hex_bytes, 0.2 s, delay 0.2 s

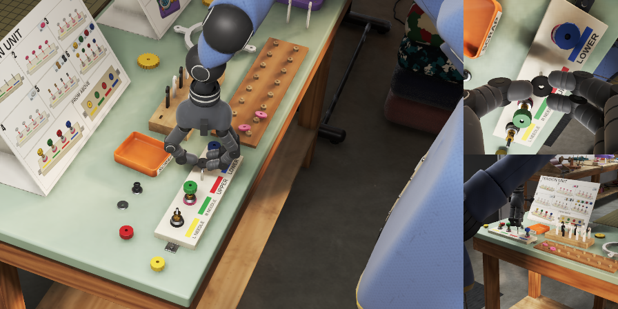R 4 1141 1163, 1 100 0, 100 -1 2, 16, tips 0 -21 159, 15 18 160, -15 18 160. Base. Camera 2071, 4 69 72, 100 -6 0

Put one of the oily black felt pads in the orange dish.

80C7EE7288057FF6D2FE1800800800800800800800800800800800800
